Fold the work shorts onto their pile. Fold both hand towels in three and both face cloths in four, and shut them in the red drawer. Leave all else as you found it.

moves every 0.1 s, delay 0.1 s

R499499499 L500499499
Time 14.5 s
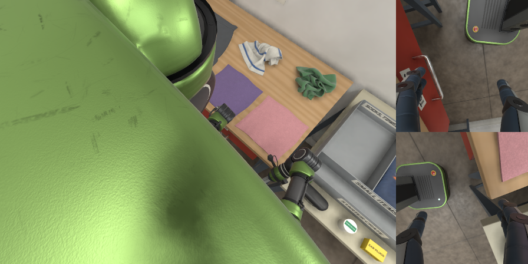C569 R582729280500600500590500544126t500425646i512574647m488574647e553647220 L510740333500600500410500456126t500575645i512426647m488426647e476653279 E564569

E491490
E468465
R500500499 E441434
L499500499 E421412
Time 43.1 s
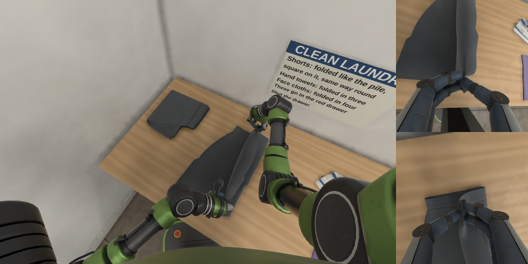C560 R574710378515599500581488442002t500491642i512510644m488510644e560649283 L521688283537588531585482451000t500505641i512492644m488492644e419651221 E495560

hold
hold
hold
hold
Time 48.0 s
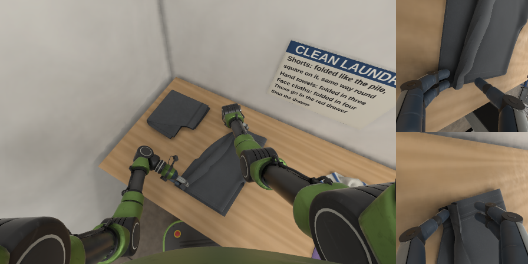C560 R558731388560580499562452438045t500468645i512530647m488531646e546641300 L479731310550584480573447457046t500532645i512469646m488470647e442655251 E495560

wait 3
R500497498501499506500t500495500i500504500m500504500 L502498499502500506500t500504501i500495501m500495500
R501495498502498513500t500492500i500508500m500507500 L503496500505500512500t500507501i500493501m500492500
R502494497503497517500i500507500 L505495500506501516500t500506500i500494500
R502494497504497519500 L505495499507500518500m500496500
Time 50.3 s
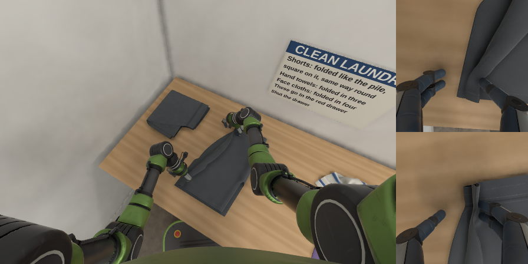C560 R545733387507599512582501443060t500461645i512538647m488538646e553647290 L475734321500600500587500451060t500539645i512462647m488462647e444656248 E495560

hold
hold
hold
hold
hold
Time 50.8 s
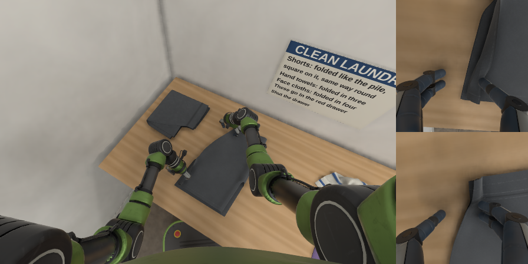C560 R543734387507599512582501443060t500461645i512538647m488538646e552647290 L474734322500600500587500451060t500539645i512462647m488462647e444656248 E495560

R501499499 L500500499
R507499500498498501500 L502501500
R513498500496497503500 L503501500
R517498502495496503500 L503501501
R517498504495496503500 L503501501
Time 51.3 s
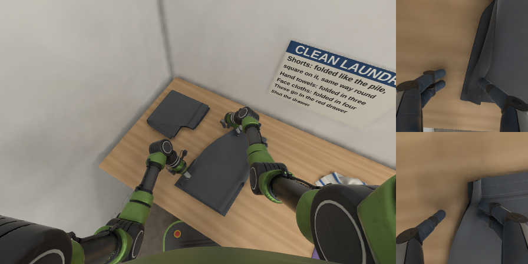C560 R546733387505599510583501445060t500461645i512538647m488538646e554645293 L475734322500600500587500451060t500539645i512462647m488462647e444656249 E495560

R514500505496497503500 L502501501
R510500507497498502500 L500501501
R507501509 L499501502
R506501510499499500500 L497500503
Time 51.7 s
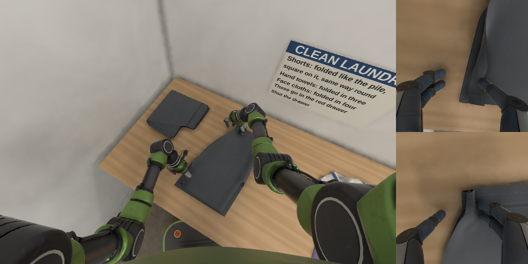C560 R550734389502600505585501448060t500461645i512538647m488538646e557641300 L476735322500600500587500451060t500539645i512462647m488462647e444656250 E495560

R505501508 L496500505
R503500506 L495500505
R499500504 L493500506
R494500505 L491500507
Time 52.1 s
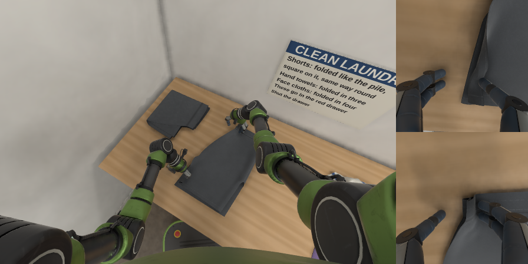C560 R552734392502600504585501448060t500461645i512538647m488538646e558637305 L475735324500600500587500451060t500540645i512462647m488462647e444655251 E495560

R490500506 L489500508
R487499507 L488500510
R486499507 L488500510
R486499507 L488500510
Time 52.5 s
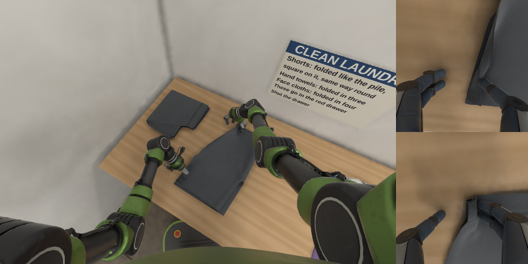C560 R549735395502600504586500448061t500461645i512538647m488539646e556634310 L471735327500600500587500451061t500540645i512462647m488462647e444655254 E495560

R486499506 L488499508
R487498506 L489498508
R487498505m500498500 L489497508t500498500
R488497505 L489497508
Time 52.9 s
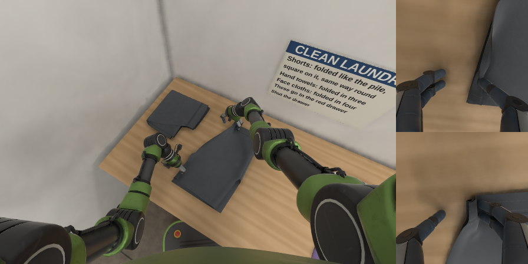C560 R544735397502600504586500448061t500461645i512538647m488539646e555629315 L467734330500600500587500451061t500540645i512462647m488462647e444654257 E495560

R491497502 L492498505
R495497500m500497500
hold
Ri500499500
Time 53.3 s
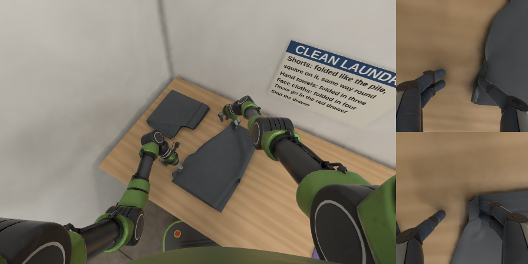C560 R542734398502600504586500448060t500461645i512538647m488539646e554625318 L465734332500600500587500451060t500539645i512462647m488462647e444654258 E495560

L500500499
hold
hold
hold
L500500500
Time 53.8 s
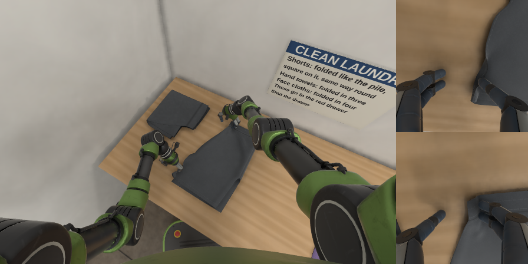C560 R542734399502600504586500448060t500461645i512538647m488538646e554625318 L465734332500600500587500451060t500539645i512462647m488462647e443654258 E495560

Lt500500501
Rm500498501
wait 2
Rm500499500
R499495499t500501500m500498499 L500496499t500498499i500501500m500501500
R499488498t500508499i500494499m500493498 L500489499t500492498i500506499m500506499
R500481496t500503500i500497500m500496499 L499482499t500497499i500503500m500503500
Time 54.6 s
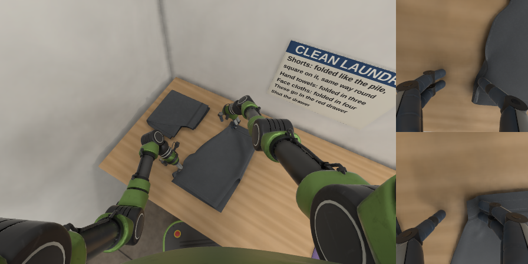C560 R541733399502600504586500448055t500463645i512537646m488535646e554628316 L465733332500600500587500451056t500536645i512464646m488464647e443654258 E495560

R500477495500501500500t500507499i500495499m500495499 L499479499t500493499i500505499m500505499
R501473493501503500500t500500501i500498501m500500501 L498475499501498499500t500500501i500501500m500501500
R501470492502505500500t500506500i500495500m500496500 L498472500502496499500t500494500i500505500m500505500
R503470489503509499500t500498501i500500501m500501501 L498470502503492498500t500502501i500500501m500500501
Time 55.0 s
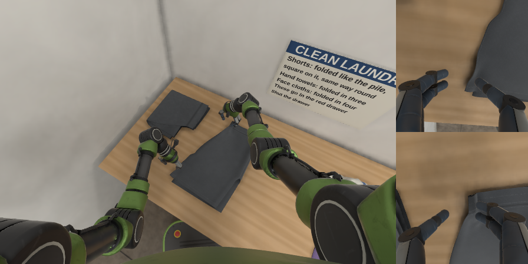C560 R542725397502600505584501446047t500468645i512532646m488531646e553638304 L465725333501600501588500452047t500532645i512468646m488468646e443655255 E495560

R505470485504512499500t500498500i500501500 L498471504504489497500t500502500
R507471480504514499500 L499472507505488496500
R510472476505515499500 L499473511505487496500m500499500
R513475472505515499500 L499475514505487495500
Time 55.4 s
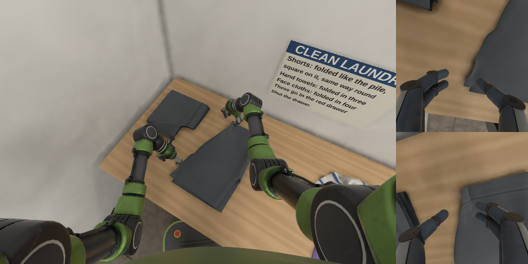C560 R544715392504599510575503434049t500466645i512533647m488532647e553647289 L465716335504600506593499464049t500534645i512468647m488467647e443655252 E495560

R516477469505516499500 L499477516505487495500
R519480465505516499500 L500480519506487495500
R520482464504515499500 L500482521505487496500
R515488472503511500500 L500487516504490497500
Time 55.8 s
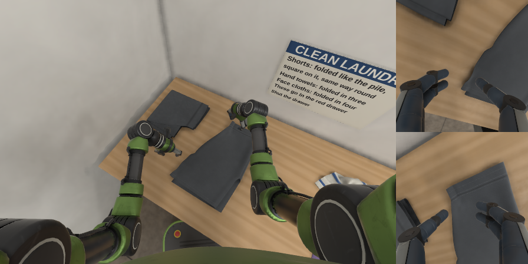C560 R550708381507599514562507422050t500466645i512533647m488532647e553653273 L464709342508599513598495479050t500534645i512468647m488467647e442655252 E495560

R509493484
hold
R501499498
R500500499
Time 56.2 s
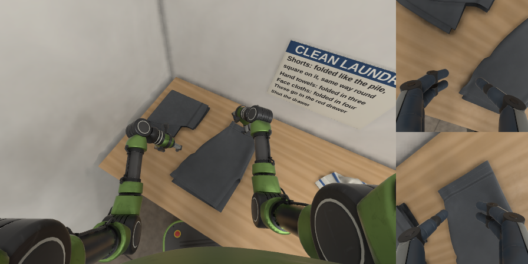C560 R552707378508599515558508419050t500466645i512533647m488532647e553654268 L464707344509598515598494483050t500534645i512468647m488467647e442655252 E495560

hold
hold
hold
L500499498
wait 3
B500501494
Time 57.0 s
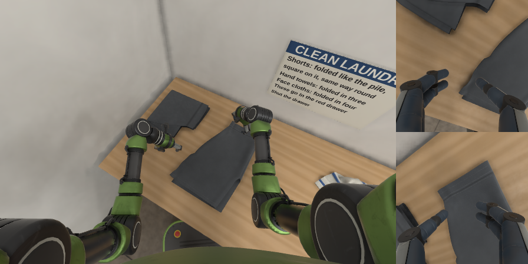C560 R552707377508599515558508419050t500466645i512533647m488532647e553654268 L464707344509598515598494483050t500534645i512468647m488467647e442655252 E495560

B501504482
B503508469
B504511457
B504513446
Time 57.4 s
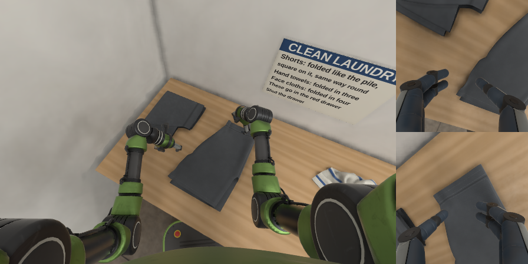C560 R552707378508599515558508419050t500466645i512533647m488532647e553654268 L464707344508598515598494483050t500534645i512467647m488467647e441655254 E495560

B505515436
B506517430
B507518426
B507518424
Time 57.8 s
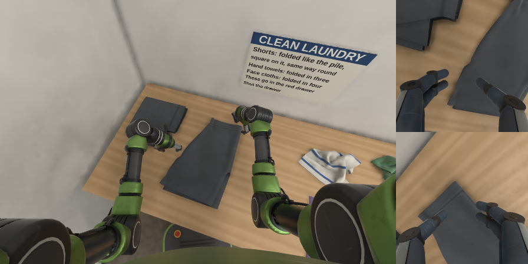C560 R552707378508599515558508419050t500466645i512533647m488532647e553654267 L464707344508598515598494483050t500534645i512467647m488467647e442655254 E495560

B506517425
B506516429
B506515436
B505513444
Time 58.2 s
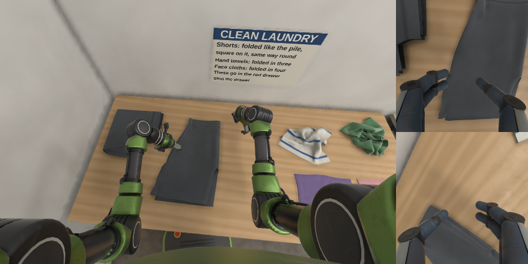C560 R552707378508599515558508419050t500466645i512533647m488532647e553654267 L465707344509598515598494483050t500534645i512467647m488467647e442655254 E495560

B503511455
B502508467
B501505480
hold
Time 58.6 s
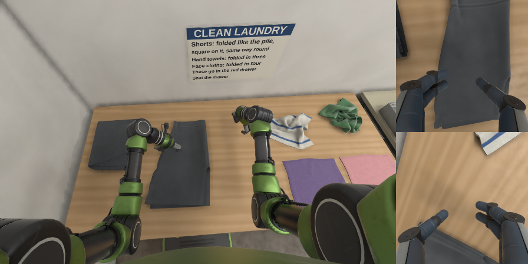C560 R552707377508599515558508419050t500466645i512533647m488532647e553654268 L465707344509598515598494483050t500534645i512467647m488467647e442655252 E495560

hold
hold
hold
hold
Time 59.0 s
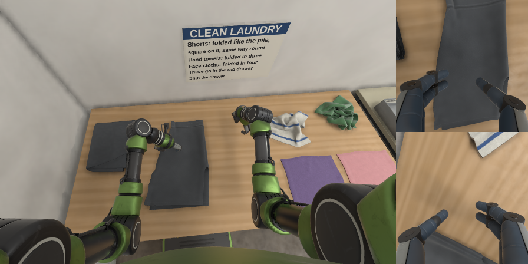C560 R552707377508599515558508419050t500466645i512533647m488532647e553654268 L464707344508598515598494483050t500534645i512467647m488467647e442655252 E495560

hold
R500502499e500503501 L500503499e500503501
R500510499e500510501 L500510499e500510501
R500519499e500518501 L500519499e500518501
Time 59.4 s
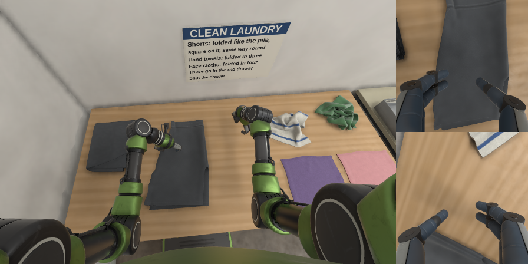C560 R552707377508599515558508419050t500466645i512533647m488532647e553654268 L465707344509598515598494483050t500534645i512467647m488467647e442655252 E495560

R500527499e500524501 L500527499e500524501
R500529499e500526501 L500530499e500526501
R500528499e500526501 L500528499e500527501
R500521499e500526501 L500521499e500526501
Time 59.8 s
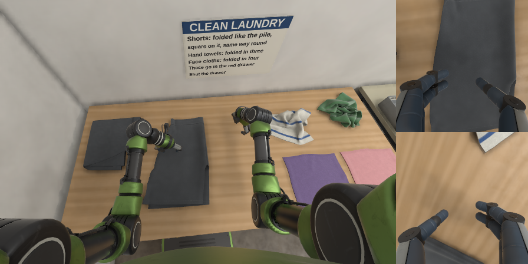C560 R552708377508599515558508419050t500466645i512533647m488532647e553654268 L465708344509598515598494483050t500534645i512467647m488467647e442655252 E495560

Re500518501 Le500518501
hold
hold
hold
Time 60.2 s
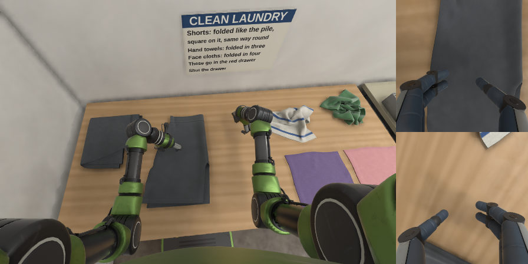C560 R552707377508599515558508419050t500466645i512533647m488532647e553654268 L465706344509598515598494483050t500534645i512467647m488467647e442655252 E495560

B500501499
B499510494
L499500499 B498524485
B498538476
B497549471
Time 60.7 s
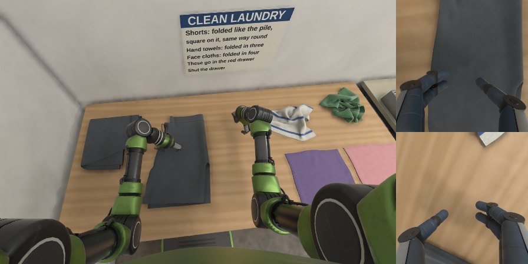C560 R551707377507599515558508419050t500466645i512533647m488532647e548654267 L463707344508599515598495483050t500534645i512467647m488467647e437655252 E495560

B497555468
B497555467
B497548470
B498537476
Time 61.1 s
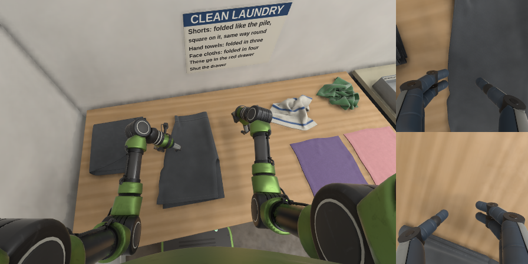C560 R553706378508598515558508419050t500466645i512533647m488532647e553654268 L465707344509598515598494483050t500534645i512467647m488467647e442655253 E495560

B499523485
hold
hold
hold
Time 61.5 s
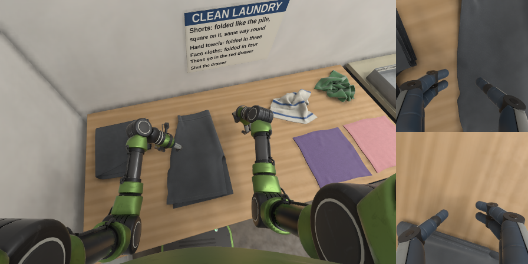C560 R554707378508599515558508419050t500466645i512533647m488532647e555654269 L466707344509598515598494483050t500534645i512467647m488467647e444655252 E495560

hold
hold
hold
R498499499
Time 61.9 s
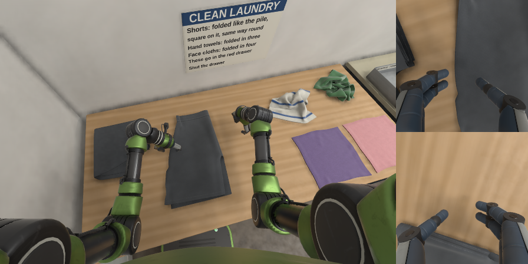C560 R552707377508599515558508419050t500466645i512533647m488532647e553654268 L464707344508598515598494483050t500534645i512467647m488467647e442655252 E495560

hold
hold
R499499501500500501500t500501500i500498500m500499500 L501499502503507503500t500499500i500502500m500502500
R496499502500500502500t500503500m500497500 L500498506506513507500t500497500
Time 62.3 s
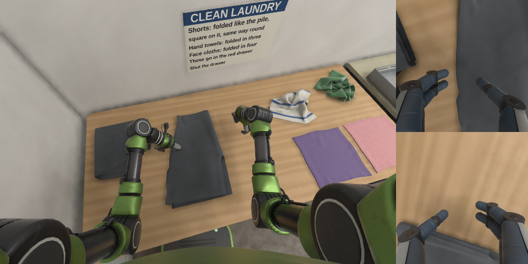C560 R552707377508599515558508419050t500466645i512533647m488532647e553654268 L464707344508598515598494483050t500534645i512468647m488467647e442655252 E495560

R494499503500500502500t500507499i500495499m500494499 L499498508508518509500t500493499i500505499m500506499
R494499504500500503500t500502500i500498500m500498500 L499498509509520510500t500499500i500501500m500501500
R494499504t500499500i500500501m500501500 L500498510509520510500i500499500
R494499504500500503500i500501500 L501497509509520511500
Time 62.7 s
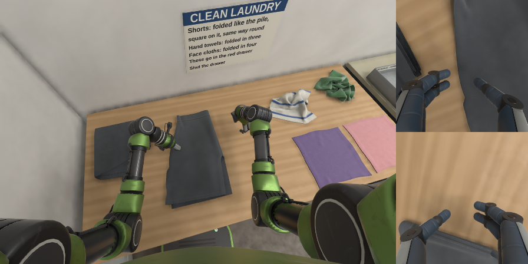C560 R551707379505599515558509419042t500470645i512530646m488529647e553654270 L464706347502597523593506464043t500530645i512470646m488470647e443655255 E495560

R494500504499500503500i500501500m500502500 L500497509509520511500i500499500m500499500
R493500504 L500498508509520511500
R493500504500500503500 L500498509509520510500
R493499504500500503500 L500499509508520510500
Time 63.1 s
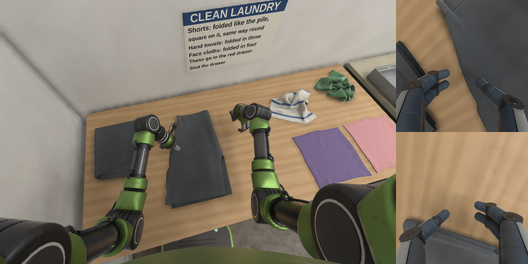C560 R548707380502599514558510419045t500468645i512531647m488531647e553653272 L464706351497594533580522445045t500532645i512469647m488469647e444655256 E495560

R493499504500500503500 L500499509508521511500
R493499504500500503500 L500499508509520511500
R493500504 L500499508509520511500
R493499504500500502500 L500499507509520510500
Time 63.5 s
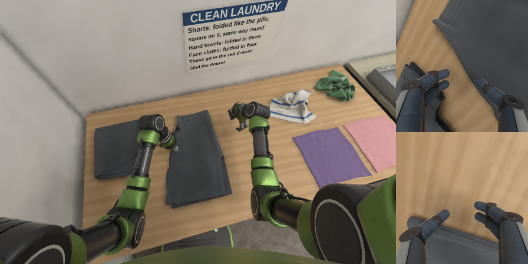C560 R546707382499599514557512419045t500468645i512531647m488531647e553653274 L464705354495590544562537431046t500532645i512469647m488469647e444655256 E495560

R493499504500500502500 L500499508507521510500
R492499505499500502500 L500499508505521511500
R492500505 L501499509503521512500
R492500505 L501500508501521512500
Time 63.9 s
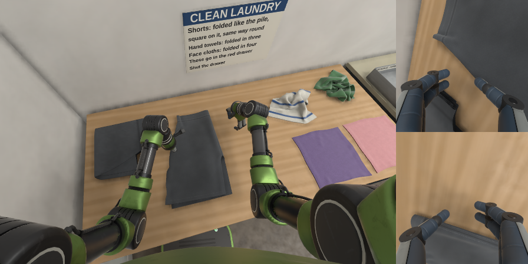C560 R543707384497599513557513419045t500468645i512531647m488531647e553652276 L464705358496585552538549422046t500532645i512469647m488469647e445654258 E495560

R492500504 L501499508499520512500
R492499504500501500500 L501499508498520512500
R492499505 L501499508498520513500
R492499505499501500500 L501499508498521513500
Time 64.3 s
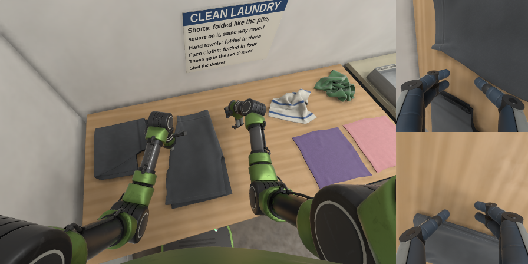C560 R541707386497599513556512418045t500468645i512531647m488531647e552652278 L464705360496585552511552415046t500532645i512469647m488469647e447653262 E495560

R492500505499501500500 L501499508498521513500
R492500504 L501499508498521513500
R491500505 L501499508499521512500
R491499505500501500500 L501499508499521512500
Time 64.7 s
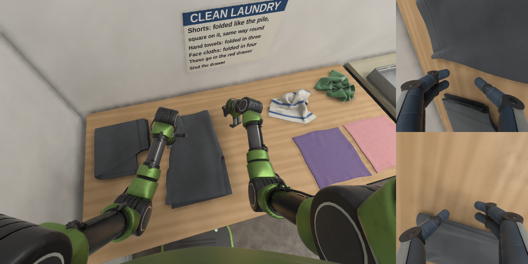C560 R538707387497599512556512418045t500468645i512531647m488531647e551651280 L465705364496586551483550415046t500532645i512469647m488469647e449652266 E495560

R491499505499501500500 L502499508499521512500
R491500504 L502499508498521513500
R491500504 L502500508498520513500
R491500505 L502499508498520513500
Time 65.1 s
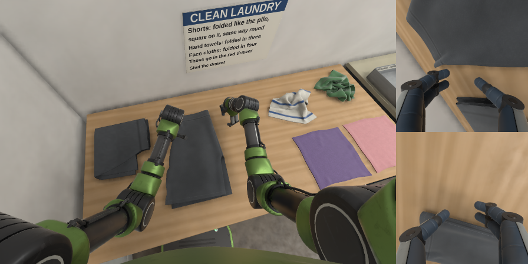C560 R535708389497599511555511417045t500468645i512531647m488531647e550650282 L465705366496586550456544422046t500532645i512469647m488469647e451651269 E495560

R491499505499501500500 L502499508498521512500
R491499505 L502499508497521511500
R491499504 L502499508495522510500
R491500504499501499500 L502499509494522509500
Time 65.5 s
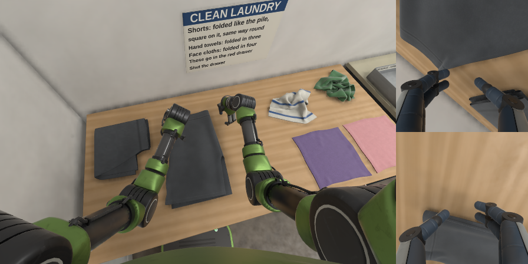C560 R532708391497599510554510417045t500468645i512531647m488531647e549649285 L466705369497587548433534434046t500532645i512469647m488469647e453649272 E495560

R491500504 L502499509493522508500
R491500504499501500500 L502500508493521508500
R491500504499501500500 L502499509493521508500
R491500504 L502500508493522508500
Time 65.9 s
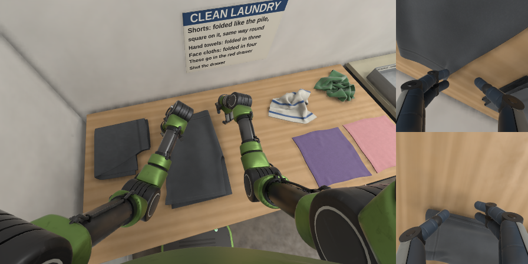C560 R529708393497600509553509416045t500468645i512531647m488531647e548648287 L467705373500591542415522452046t500532645i512469647m488469647e455647276 E495560

R491500505500501500500 L503499509493522508500
R491500504499501500500 L503500509493522508500
R491500504499502500500 L503500509493522508500
R491500504 L503500509493522508500
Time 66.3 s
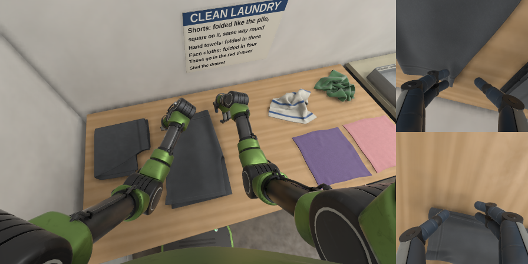C560 R527708395498600508552508415045t500468645i512531647m488531647e547646290 L468706376501594533404510474046t500532645i512469647m488469647e457645280 E495560

R491501504499501499500 L503501508493522508500
R491500504 L504501509493521508500
R491500504499501500500 L503501508493521508500
R491500504 L503500509493522508500
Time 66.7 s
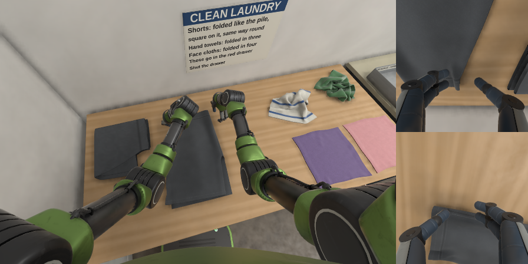C560 R524709396498600506551506414045t500468645i512531647m488531647e546645292 L469706379499597525400500498046t500532645i512469647m488469647e459643284 E495560

R491500504499501500500 L503500509493522507500
R490501504499501500500 L503501509493522507500
R490501503 L503501509494523505500
R490501503499501500500 L503502508495523503500
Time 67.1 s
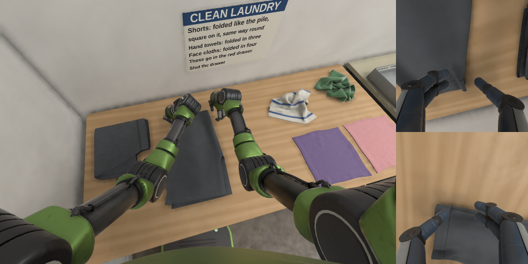C560 R521709398498600505550505414045t500468645i512531647m488531647e544643295 L470707382496598517403492524046t500532645i512469647m488469647e460640288 E495560

R490501504499501499500 L502502509496524501500
R490501504499501499500 L502502509497524501500
R490502504499501499500 L502503509497524501500
R490501503499501500500 L502503509497524501500
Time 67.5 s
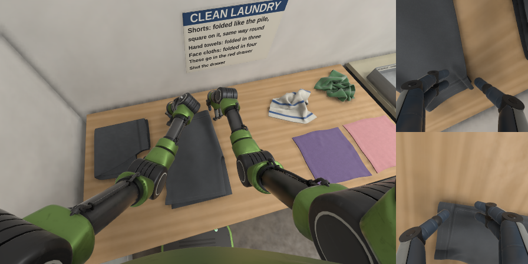C560 R517710399499600504549504413045t500468645i512531647m488531647e542641298 L471708385498599512414492550046t500532645i512469647m488469647e459640288 E495560

R490501503499501500500 L502504509496524501500
R490502503499501500500 L502504509496524501500
R490502504499501500500 L502505509496524501500
R489502504 L503505509496524501500
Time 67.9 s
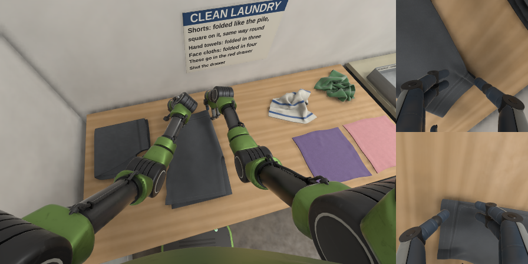C560 R514711401499600502548502412045t500468645i512531647m488531647e541639301 L472710388500600508432494573046t500532645i512469647m488469647e458639290 E495560

R489503503499501500500 L503505510497524500500
R489502503499501500500 L503505510497524500500
R490502503 L502505510497524500500
R490502502499501499500 L502505508496522501500
